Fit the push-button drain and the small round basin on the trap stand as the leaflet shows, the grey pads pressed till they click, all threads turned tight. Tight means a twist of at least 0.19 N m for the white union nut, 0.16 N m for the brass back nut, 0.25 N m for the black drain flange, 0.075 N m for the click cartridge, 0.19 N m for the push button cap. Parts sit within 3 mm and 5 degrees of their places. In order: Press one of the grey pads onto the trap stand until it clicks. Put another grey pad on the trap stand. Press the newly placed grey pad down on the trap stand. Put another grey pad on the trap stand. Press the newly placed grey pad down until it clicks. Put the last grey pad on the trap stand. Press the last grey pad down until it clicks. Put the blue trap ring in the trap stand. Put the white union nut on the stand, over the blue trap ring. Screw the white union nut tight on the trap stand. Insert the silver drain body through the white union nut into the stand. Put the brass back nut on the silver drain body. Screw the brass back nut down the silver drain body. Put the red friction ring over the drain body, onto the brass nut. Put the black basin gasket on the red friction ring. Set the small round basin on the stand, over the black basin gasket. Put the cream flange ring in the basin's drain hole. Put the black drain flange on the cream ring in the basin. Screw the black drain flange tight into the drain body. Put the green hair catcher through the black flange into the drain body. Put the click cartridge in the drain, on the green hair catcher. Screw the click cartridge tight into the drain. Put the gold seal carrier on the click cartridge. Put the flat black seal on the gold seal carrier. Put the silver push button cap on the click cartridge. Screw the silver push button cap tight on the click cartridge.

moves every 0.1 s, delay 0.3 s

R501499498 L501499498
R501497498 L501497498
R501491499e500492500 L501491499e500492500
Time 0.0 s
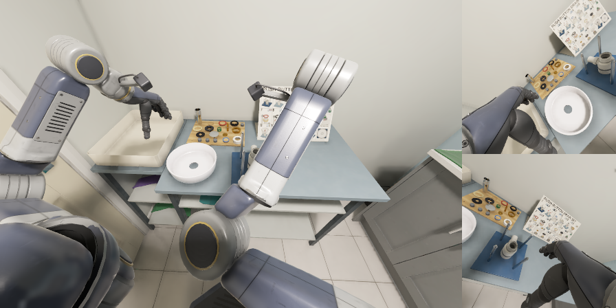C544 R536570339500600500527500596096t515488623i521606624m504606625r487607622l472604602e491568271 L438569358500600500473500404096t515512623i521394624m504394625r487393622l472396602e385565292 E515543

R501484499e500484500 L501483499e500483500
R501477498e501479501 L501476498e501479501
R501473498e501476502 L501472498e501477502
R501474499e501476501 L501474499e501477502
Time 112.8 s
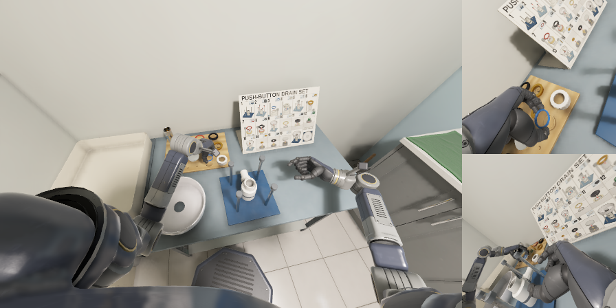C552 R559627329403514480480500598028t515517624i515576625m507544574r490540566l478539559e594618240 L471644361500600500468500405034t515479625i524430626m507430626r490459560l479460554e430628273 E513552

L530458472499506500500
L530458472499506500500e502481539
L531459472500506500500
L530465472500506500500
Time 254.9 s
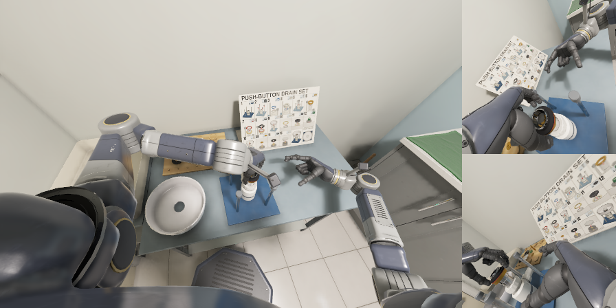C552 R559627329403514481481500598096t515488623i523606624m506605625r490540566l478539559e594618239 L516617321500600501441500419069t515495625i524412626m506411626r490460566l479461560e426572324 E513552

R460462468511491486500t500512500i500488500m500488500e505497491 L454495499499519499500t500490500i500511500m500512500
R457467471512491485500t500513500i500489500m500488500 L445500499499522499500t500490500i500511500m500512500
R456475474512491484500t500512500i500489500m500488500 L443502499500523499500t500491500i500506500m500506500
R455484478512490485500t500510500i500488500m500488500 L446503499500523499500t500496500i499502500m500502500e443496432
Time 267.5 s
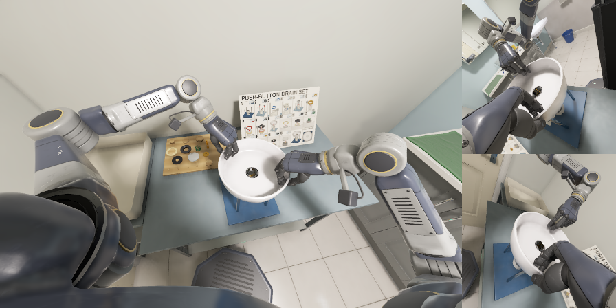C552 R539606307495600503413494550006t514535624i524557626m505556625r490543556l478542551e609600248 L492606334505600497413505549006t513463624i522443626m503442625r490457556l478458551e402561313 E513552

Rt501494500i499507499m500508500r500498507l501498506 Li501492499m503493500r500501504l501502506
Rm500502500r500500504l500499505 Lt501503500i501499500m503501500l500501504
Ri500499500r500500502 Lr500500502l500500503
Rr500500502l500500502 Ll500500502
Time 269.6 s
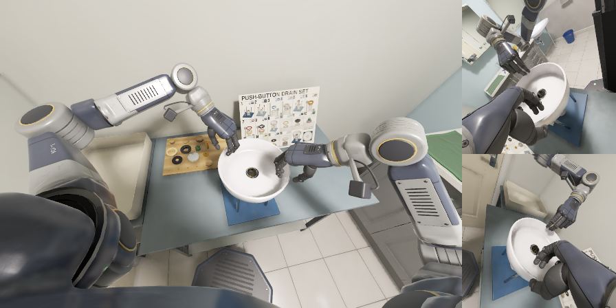C552 R540595307496600503413495550028t515525624i524568625m506569625r490540566l478539559e612592255 L490597334504600498412505547028t515475624i524431625m506432625r490460566l479461560e401556312 E513552

R499441499498501501500e498455519 L452519528500470500500e476506468
R504454500496503505500e498471510 L456527526500472501500e482509474
R509472501493505509500t500495500i500505500m500505500e500491501 L460533525500474502500e487512477
R514495503489508515500t500492500i500508500m500508500e503516491 L462537524500475502500e488512482
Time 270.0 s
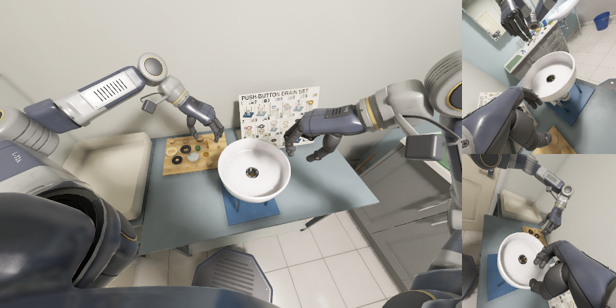C552 R539568306496600503413495550028t515525624i524568625m506569625r490540566l478539559e615570266 L473595345504600498401504512062t515491624i524414625m506414625r490460566l479461560e389553301 E513552

R518515504485511520500m500507500 L462539523500475501500
R522533505481513524500 L462539523501475501500e494513487
R523546505479515526500 L462539523501475502500e496511490
R523551506479516527500 L462539523500475502500e499511496
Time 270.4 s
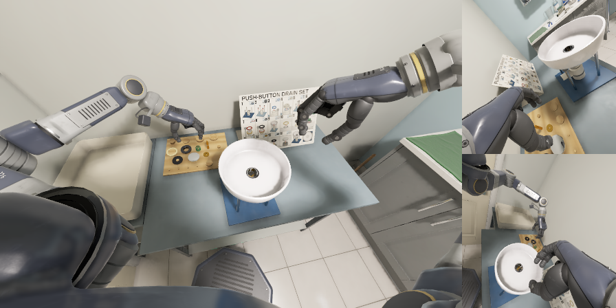C552 R542555307482598494419489557036t515521624i524572625m506573625r490540566l478539559e615566267 L455609357503600499404503471067t515494624i524412625m506412625r490460566l479461560e383558290 E513552

R521552507480515526500 L462539523500475501500e501511500
R519554510481514524500 L461539523501475501500e502512502
R516555514483513522500 L462539523501476502500e504512505
R513556518484511519500 L468539519500479502500e506513508
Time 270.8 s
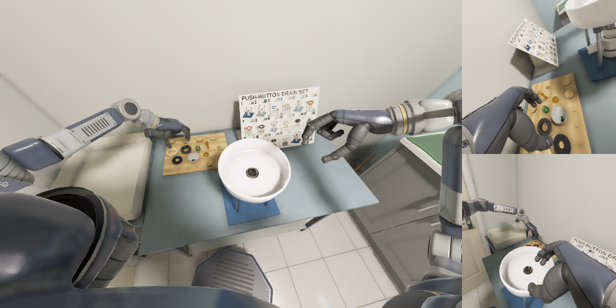C552 R550573309442578475440481578044t515517624i524576625m506576625r490540566l478539559e612595251 L437627368502600499422501437067t515494624i524412625m506412625r490460566l479461560e380564285 E513552

R510557521486510517500 L476535515500484501500e507513509
R508558524487510516500 L488520508501491501500
R507557525488509514500 L497505502
R505554521491507512500
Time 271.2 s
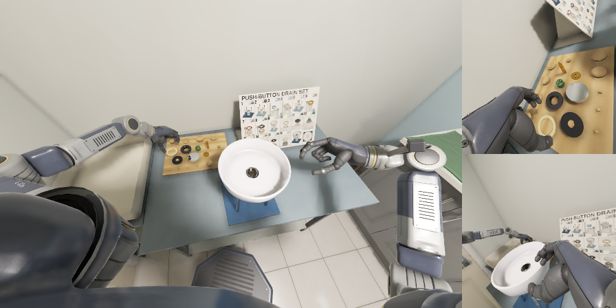C552 R556596316415544472463487592044t515517624i524576625m506576625r490540566l478539559e598615239 L421645378500600499450500414067t515494624i524412625m506412625r490460566l479461560e382569287 E513552

R504547516493506509500e493503508
R502528509496504504500 L501499499
R501509502499501501500
hold
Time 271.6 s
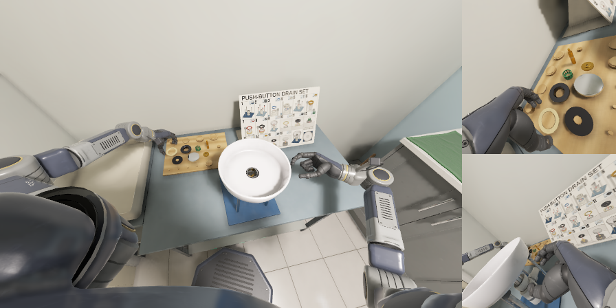C552 R559620326404519478477497597044t515517624i524576625m506576625r490540566l478539559e589621240 L417650380500600500457500410067t515494624i524412625m506412625r490460566l479461560e383571288 E513552

hold
hold
hold
hold
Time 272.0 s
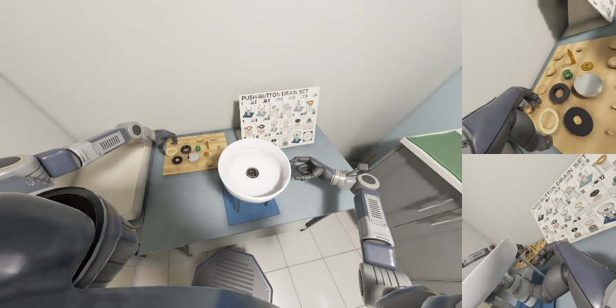C552 R559627329403513480480500598044t515517624i524576625m506576625r490540566l478539559e588621241 L418650380500600500457500410067t515494624i524412625m506412625r490460566l479461560e383571288 E513552

L501499500
hold
hold
hold
hold
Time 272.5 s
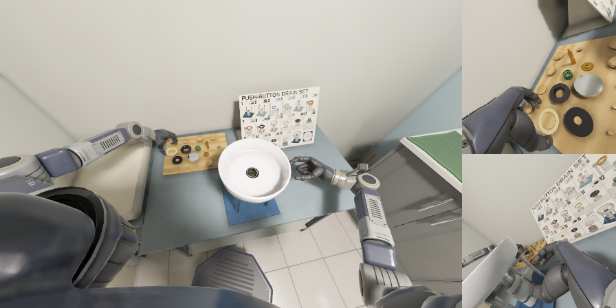C552 R559627329403514480480500598044t515517624i524576625m506576625r490540566l478539559e588621241 L418650381500600500457500410067t515494624i524412625m506412625r490460566l479461560e383571289 E513552

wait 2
L500508499
L500518499
L501519499
L500514499
L500507499
hold
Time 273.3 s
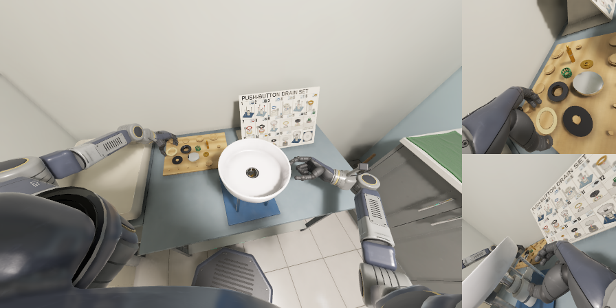C552 R559627329403514480480500598044t515517624i524576625m506576625r490540566l478539559e588621241 L418654381500600500457500410067t515494624i524412625m506412625r490460566l479461560e384574289 E513552

hold
Lt500494500i500505500m500504500
Lm500505500
Lt500494500i500505500
Lt500495500i500505500m500505500
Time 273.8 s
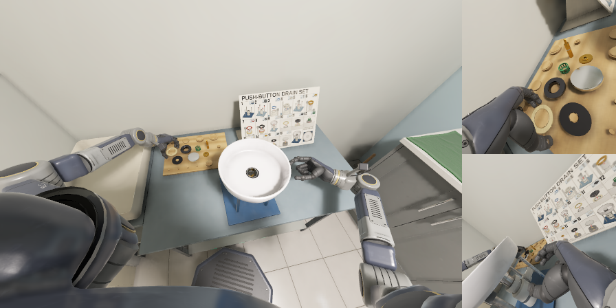C552 R559627329403514480480500598044t515517624i524576625m506576625r490540566l478539559e588621241 L418658381500600500457500410067t515494624i524412625m506412625r490460566l479461560e385577289 E513552

Lt500496500i500505500m500505500
Lt500501500i500501500m500500501
Lt500496500i500501500m500501500r500500499l500500499
Lt500494500i500501500r500500497l500500497
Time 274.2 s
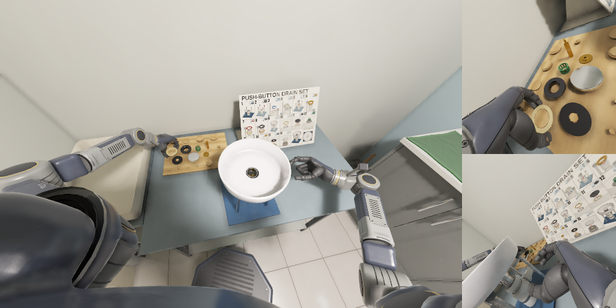C552 R559627329403514480480500598044t515517624i524576625m506576625r490540566l478539559e588621241 L418658381500600500457500410055t515488624i524418625m506417625r490460566l479461560e385577289 E513552

Lt501493500i500503500m500502500
Lm500503500r500500497
Li500504500r500500497l501499497
Lt500495499
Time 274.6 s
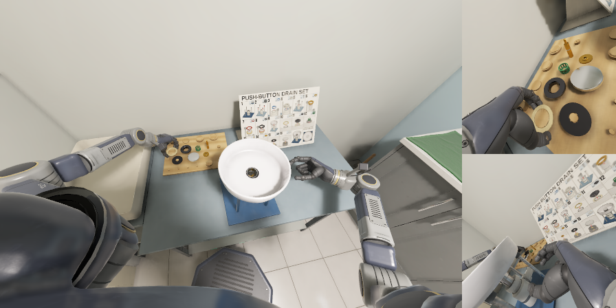C552 R559627329403514480480500598044t515517624i524576625m506576625r490540566l478539559e588621241 L418658381500600500457500410053t515486625i524419625m506419625r490460564l479461558e385577289 E513552

Lr500499498
L501496499
L501483499r499499499l500499499e497489501
L502468498e494478500
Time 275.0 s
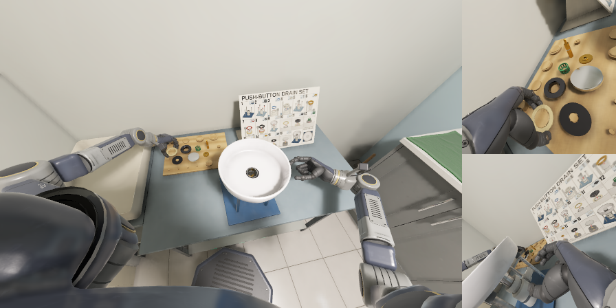C552 R559627329403514480480500598044t515517624i524576625m506576625r490540566l478539559e588621241 L418658381500600500457500410052t515486624i524419626m506419625r490460561l479460555e385577289 E513552

L511458492500501499500e492469497
L523455485
L534458478500502500500
L540461475e499458499
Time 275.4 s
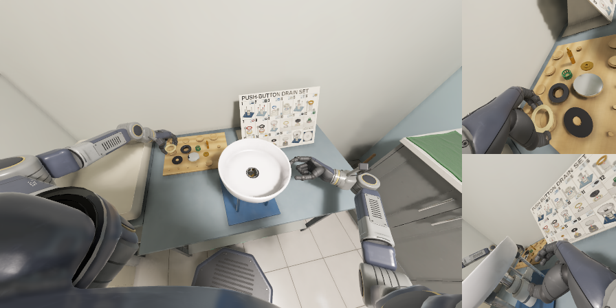C552 R559627329403514480480500598044t515517624i524576625m506576625r490540566l478539559e588621241 L419649380500600500457500410052t515486624i524419626m506419625r490459560l479459554e383572288 E513552

L542462474499502500500e502459501
L543462473499503500500e505463502
L543462473
L542463473500502499500e504483500
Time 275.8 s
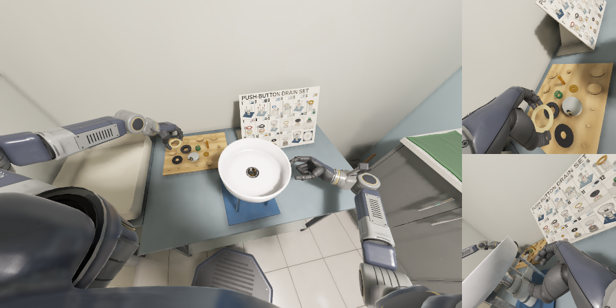C552 R559627329403514480480500598044t515517624i524576625m506576625r490540566l478539559e588621241 L434630371500600501454500411052t515486624i524419626m506419625r490459559l479459554e381554287 E513552

L542463474500502499500e501499501
L541463474499502500500e502506507
L542462474499503500500e505507513
L542463474e509507519
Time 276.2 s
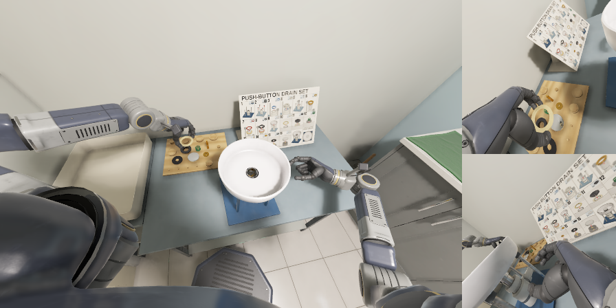C552 R559627329403514480480500598044t515517624i524576625m506576625r490540566l478539559e588621241 L452614359500600501451501413052t515486624i524419626m506419625r490459559l479459554e382541286 E513552

L542465473500502500500e513509525
L542468473500503500500e518511531
L543476473e523511536
L544486473499502500500e530504538
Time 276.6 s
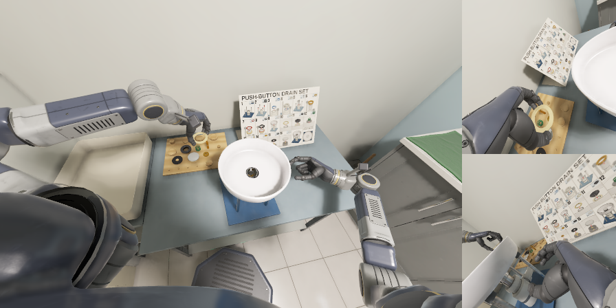C552 R559627329403514480480500598044t515517624i524576625m506576625r490540566l478539559e588621241 L471598348500600500449500414052t515486624i524419626m506419625r490459559l479459554e384543291 E513552

L545498472500503500500e535497536
L545508471500503500500e540494534
L546517471500502500500e547495534
L545523472500502500500t501494500i499504500r500499499e550500532
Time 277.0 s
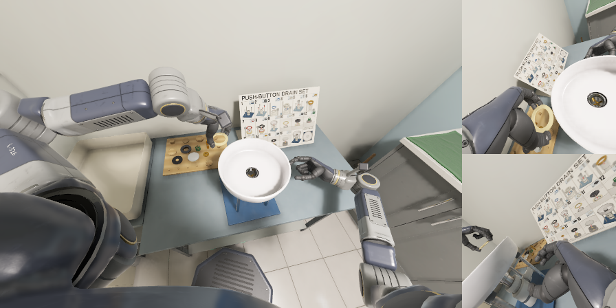C552 R559627329403514480480500598044t515517624i524576625m506576625r490540566l478539559e588621241 L490589336500600500446500416052t515486624i524419626m506419625r490459559l479459554e395546306 E513552

L539527475500502500500e547506526
L530527480500502499500e538510518
L516517488
hold
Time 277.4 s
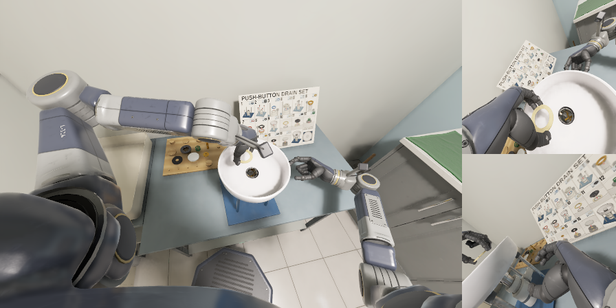C552 R559627329403514480480500598044t515517624i524576625m506576625r490540566l478539559e588621241 L509598324500600500442500418052t515486624i524420626m506419625r490458559l479459554e415544320 E513552

L498500499500500500500
L498499499
hold
hold
